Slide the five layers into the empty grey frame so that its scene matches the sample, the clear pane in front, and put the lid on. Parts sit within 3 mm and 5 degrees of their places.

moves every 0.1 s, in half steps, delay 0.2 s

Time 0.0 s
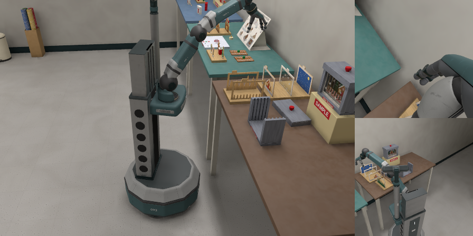C532 R623654753500600500591500540096t515488623i521606624m504606625e528645706

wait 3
Re495492498
hold
Re491480496
Re488478495
Re488474495
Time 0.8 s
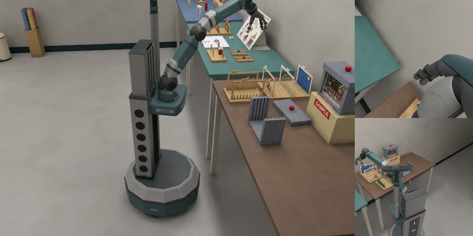C532 R623654753500600500591500540096t515488623i521606624m504606625e527643706

Re488474495
R500502500e487472493
Re487470493
Re488468495
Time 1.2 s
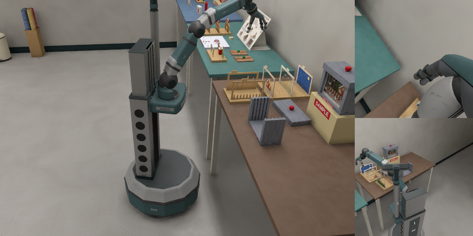C532 R623654753500600500591500540096t515488623i521606624m504606625e524637704

Re488464495
Re487462493
Re488460495
Re490460494
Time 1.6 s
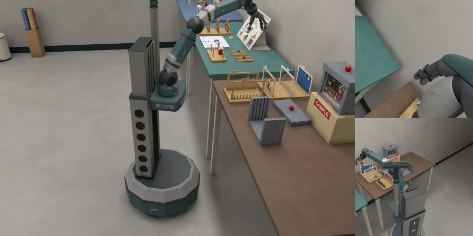C532 R623654753500600500591500540096t515488623i521606624m504606625e522630703

Re490458494
Re491458496
Re491456496
Re493456495
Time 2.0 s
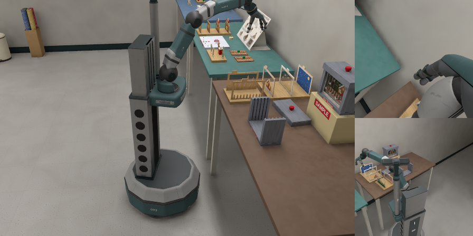C532 R623654753500600500591500540096t515488623i521606624m504606625e520622702

Re494454497
Re494454497
Re496454498
Re497456499
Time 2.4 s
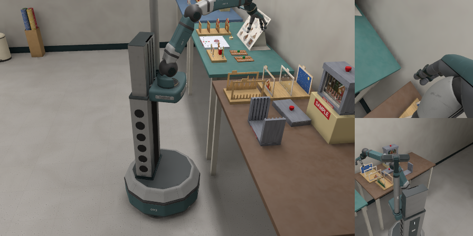C532 R623654753500600501591500540096t515488623i521606624m504606625e518612702

Re497456499
Re499456498
Re500456500
Re500456500
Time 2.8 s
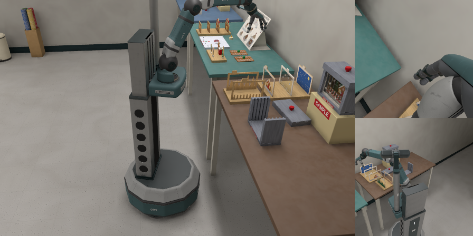C532 R623654753500600500591500540096t515488623i521606624m504606625e518603702

Re503458501
Re503460501
Re504460502
Re505460502
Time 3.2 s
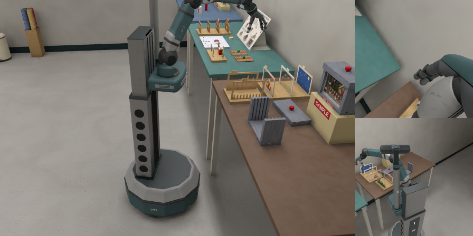C532 R623654753500600500591500540096t515488623i521606624m504606625e518594702

Re505460502
Re506460503
Re506460503
Re506462503
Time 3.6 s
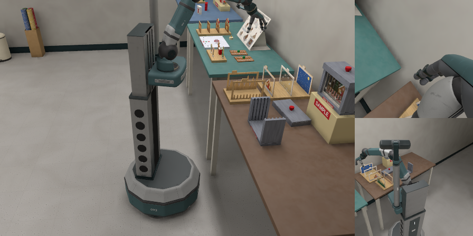C532 R623654753500600500591500540096t515488623i521606624m504606625e519586702

Re508464502
Re509464504
Re509464504
Re509464504
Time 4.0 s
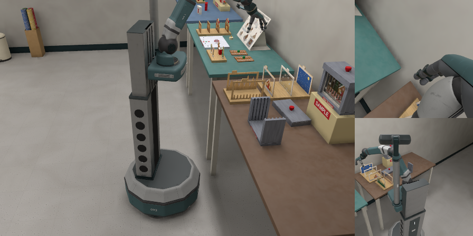C532 R623654753500600500591500540096t515488623i521606624m504606625e521578703

Re510464506
Re512464505
Re512464505
Re513466507
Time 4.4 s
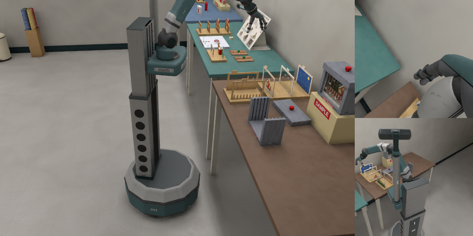C532 R623654753500600500591500540096t515488623i521606624m504606625e523571704

Re513466507
Re515466506
Re515466506
Re515468506
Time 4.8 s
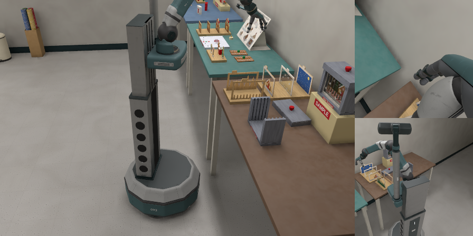C532 R623654753500600500591500540096t515488623i521606624m504606625e526564705

Re515470506
Re513472507
Re512476505
R500498500e510480506
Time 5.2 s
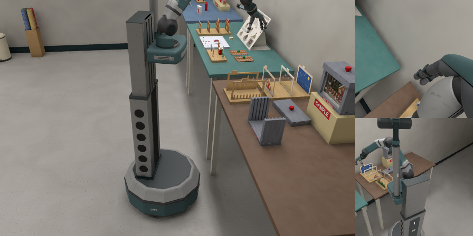C532 R623655753500600500591500540096t515488623i521606624m504606625e529557707

Re509482504
Re509484504
Re509484504
Re506486503
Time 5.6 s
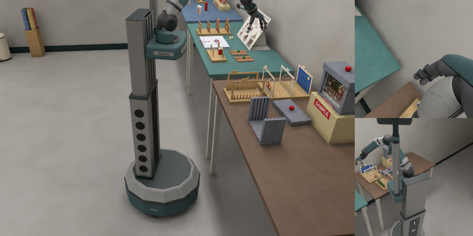C532 R623654753500600500591500540096t515488623i521606624m504606625e531554708

Re506488503
R499498498
Re505492502
hold
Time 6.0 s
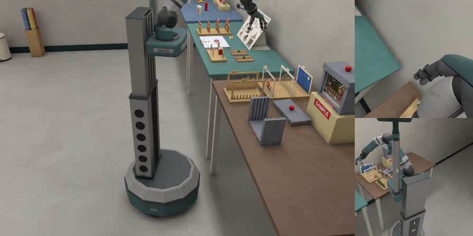C532 R623654753500600500591500540096t515488623i521606624m504606625e533551708

Re504492502
hold
hold
hold
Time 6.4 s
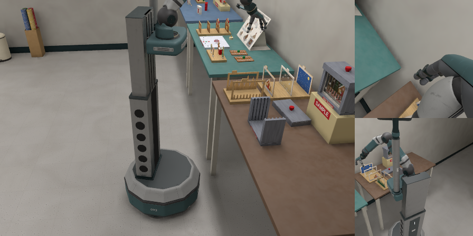C532 R623654753500600500591500540096t515488623i521606624m504606625e533550709

hold
R510502485500502500500t500509501i500491501m500491500
R521504468500506500500t500512501i500488501m500488500
R534508442498510501500t500513501i500487501m500488500
R543512423497512499500t500512500i500489500m500488500
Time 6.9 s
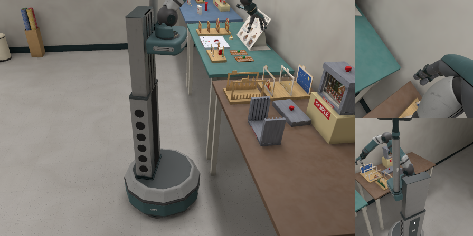C532 R625655751500600500592500539093t515493624i521600626m504601625e534551708

R551516400497516499500t500512500i500489500m500488500
R555516386497518499500t500512500i500490500m500488500
R554518375497520499500t500512500i500489500m500488500
R550518373497520499500t500511500i500488500m500488500
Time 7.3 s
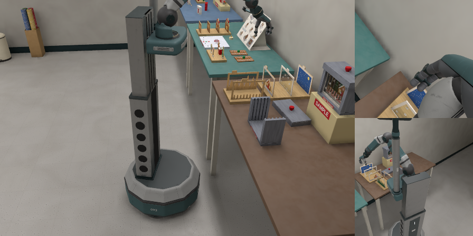C532 R634657735500600499595501530062t515508624i521585626m504586625e540553702

R542518371497520499500t500509500i500488500m500488500
R536518369496518500500t500508500i500494500m500495500
R530518366496518500500t500503500i500496500m500496500
R527518365496518500500t500500499m500499500
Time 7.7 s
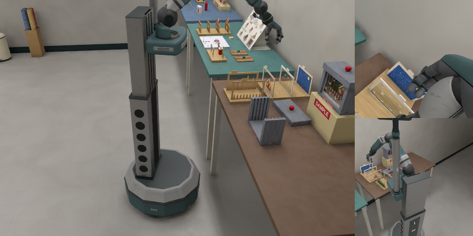C532 R643661709499600497599501516035t515521625i521571626m504571625e545557692

R522518364497520499500t500503499i500496499m500497499
R514516363497520499500t500499500i500500499m500499500
R507516363497518502500t500504500i500498500m500499500
R503518363497518502500t501507499i500496499m500498499
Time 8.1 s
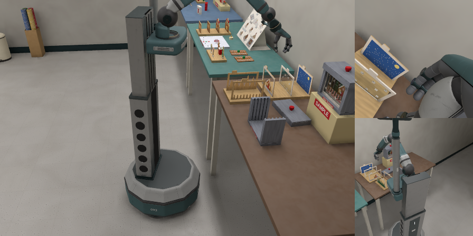C532 R648665682498600495600502502029t515524624i521567625m504569625e549561682

R498518363496518500500t501510498i500494499m500497499
R492518364497518499500t500498500i500503500m500501500
R485516364497518499500t499495501i500505501
R480518364497518502500
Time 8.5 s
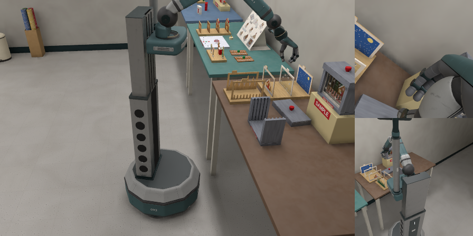C532 R649669654497600493599503489019t516531623i521563624m504566624e551565670

R477516366497518502500
R471518367497518502500
R463516369497518502500
R458516370498518501500
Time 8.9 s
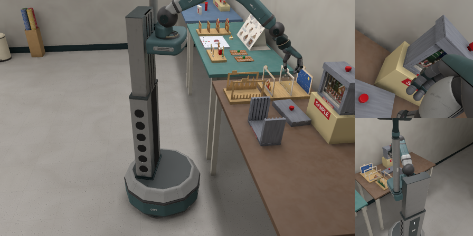C532 R645672627494600492597504476028t515525624i521568625m504569625e550570659

R455516372498518501500
R450518375497518502500
R444516377497516502500
R440516378497516502500
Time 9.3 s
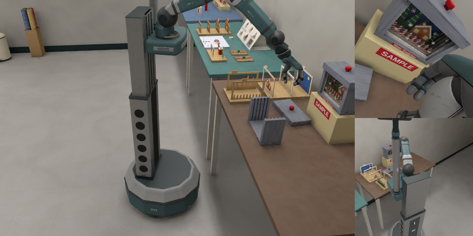C532 R636676600492599492593504464029t515525624i521568625m504569625e547575647

R435516381498518501500
R430518381498518501500
R426518386498518501500
R421516389498516504500
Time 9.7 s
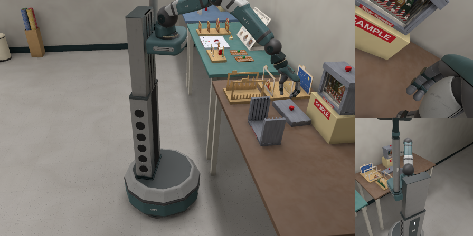C532 R624679576490599492588505452029t515525624i521568625m504569625e543580636

R416516391498516504500
R413516395498516501500
R409516400498518501500
R405516402499518503500
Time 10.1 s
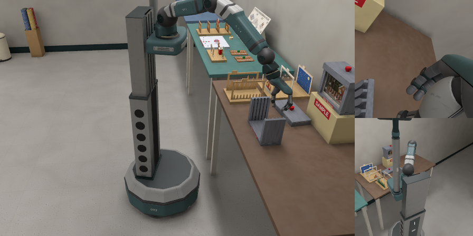C532 R608683553487599492581506442029t515525624i521568625m504569625e536585626

R401516407499516503500
R401514411498516504500
R408514423498514501500
R422512439498512501500
